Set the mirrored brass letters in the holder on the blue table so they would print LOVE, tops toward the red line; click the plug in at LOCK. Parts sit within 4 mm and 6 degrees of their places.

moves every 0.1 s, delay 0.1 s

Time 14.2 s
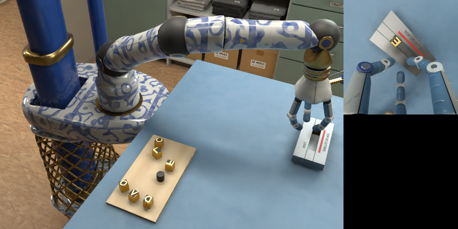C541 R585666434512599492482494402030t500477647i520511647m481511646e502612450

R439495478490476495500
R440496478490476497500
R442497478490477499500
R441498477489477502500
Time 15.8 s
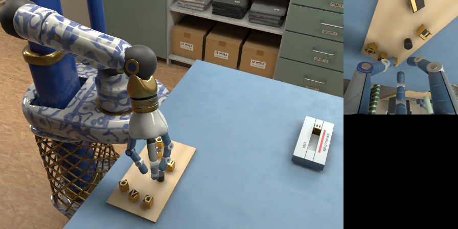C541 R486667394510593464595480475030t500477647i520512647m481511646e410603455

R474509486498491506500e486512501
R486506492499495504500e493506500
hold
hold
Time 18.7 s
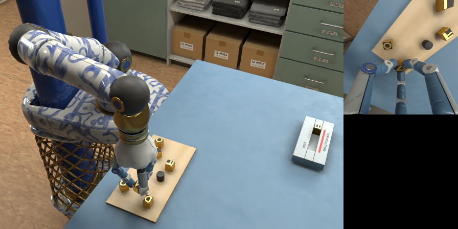C541 R482668387502600495598498480015t500483647i512507645m486509646e418611441

R554492522491518492500
R555494523493519490500t500509496
R554495523495518488500i496497497m507490494e521485506
R553496522496517488500e522487504
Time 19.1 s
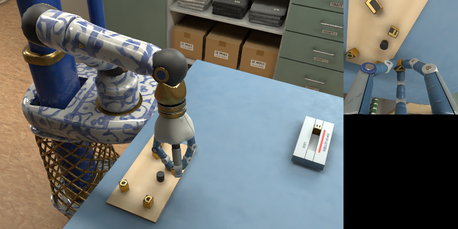C541 R505664397509598481588483455015t500483646i511506645m486509646e427601445

R554497522498518487500e526487504
R555498523500518486500e529489504
R555498522502517486500i497498499m507490495e531492502
R554498521504516488500e533495500
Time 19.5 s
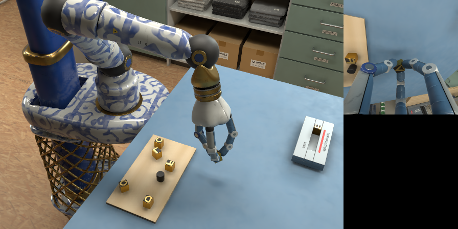C541 R532663408522594473565466432015t500483646i511506644m486508646e443595447

R554499521506516490500e537499497
R554499521508516491500
R555500521510516493500
R555501520511517496500
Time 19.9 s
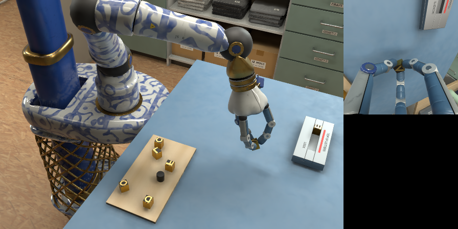C541 R553663416528593476544465417015t500483646i511506645m486508646e456595446

R556502520511517498500
R556504521511517500500i498498499
R553505520510516501500
R547506517508515503500
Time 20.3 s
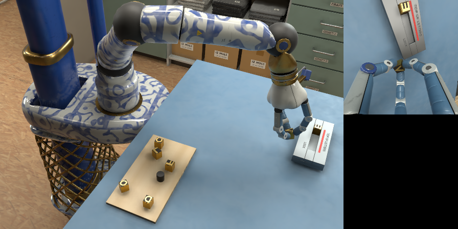C541 R580663427525596487517483403015t500483646i511506645m486508646e487605445

R536508513505512503500
R526510509503508502500
R514506504501504501500
hold
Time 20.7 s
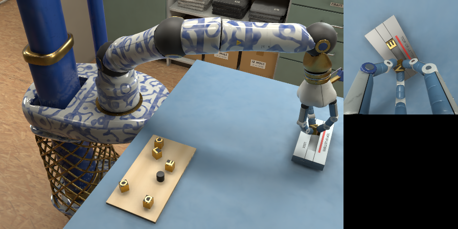C541 R593666432519598492503491400015t500483646i511506645m486508646e501613449

R500500500500500500500t500510495i499498499
hold
hold
R503505499502496504500
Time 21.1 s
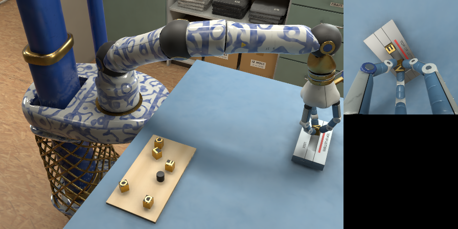C541 R594667432518598492502491400015t500483646i512506645m486508646e503614450

R506510499504493508500
R506512499503495507500
R501510500
R499506500
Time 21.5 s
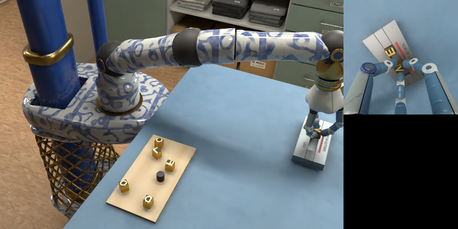C541 R596671432511599497509496400015t500483646i512506645m485508646e511621452

R499504500
R498502501501500502500
R498500502502500504500
R500500501502500505500
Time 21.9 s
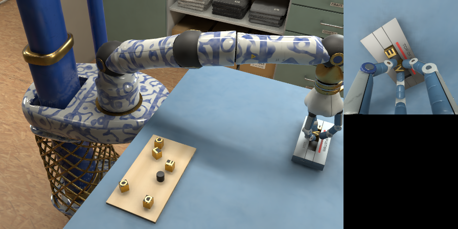C541 R595673432509600497509497400015t500483646i512506645m485508646e511622452

R501500500503500505500
R501501500502500504500
R500502500
R500502500
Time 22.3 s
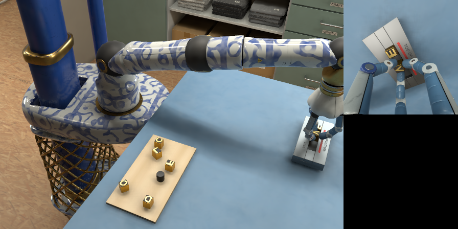C541 R596673432503600501509501400015t500483646i512506645m486508646e519628457

R501503499
hold
hold
R500500500t500508497i499499500m506493497
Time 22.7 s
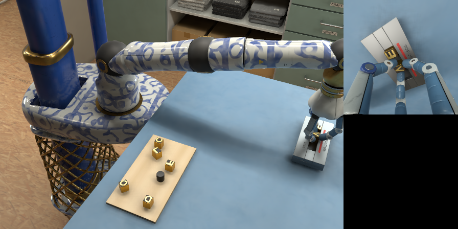C541 R596674432502600501509501400015t500483646i512506645m486508646e520630457

Rt500503499m502497499
Rt500499500i501500500m499500500
Rt500498500i501501500
Rt500497500i502501500m498500500
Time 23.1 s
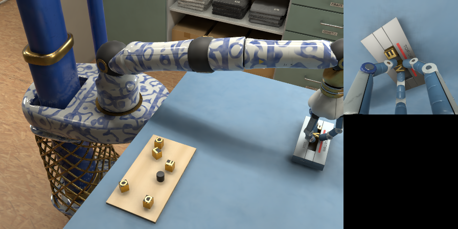C541 R596674432502600501509501400017t500483646i513506646m484510647e520629457

Rt500497500i503502500m498500499
Rt500496500i503502500m497501499
Rt500496500m497501499
Rm497501500
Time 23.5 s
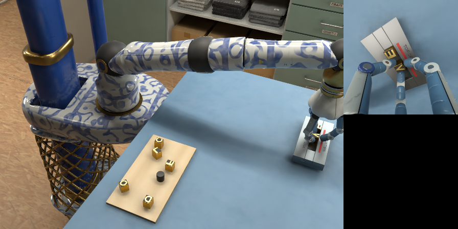C541 R596674432502600501509501400023t500480645i516508646m482510645e519629457

Rt500496501m499500501
hold
hold
R500499501500498500500t500493501i505503500m497502500
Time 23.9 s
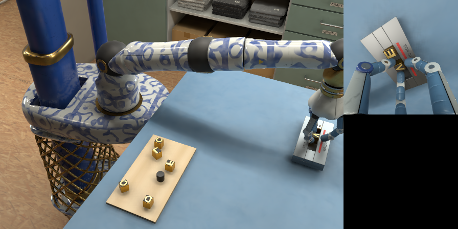C541 R596674432502600501509501400025t500479645i516508646m481511646e519629457

R500499501499485500500t500490502i506504501m495503501
R500500501499471501500t500489502i506504501
R500500501499468501500t500496501i504503501
R500500502499471501500t500502500m499501500
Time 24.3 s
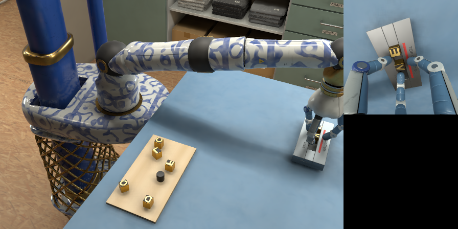C541 R596674433502600500543499410039t500469647i522512646m477513647e520630458

R501500505499483500500t500504500
R504501509i501501500
R505500511500499500500t500502500
R506500511
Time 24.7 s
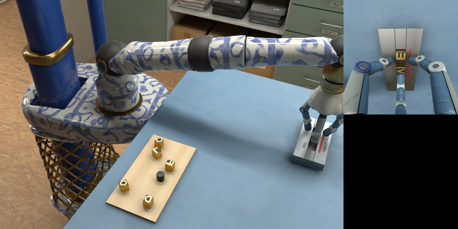C541 R597674436501600499557499418037t500474647i523513647m477514647e520629459

R506500511
R505500510
R503500506
Rt500499500
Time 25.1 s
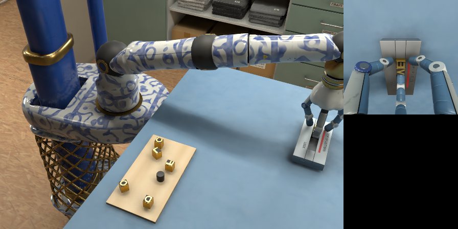C541 R599674439501600499557499418039t500474647i523513647m475515647e522630461

R500500501
Rm503498499
Rt500499500
Rt500503500i498499500m502499499
R500497499500500499500t500503499i497498499m504497498
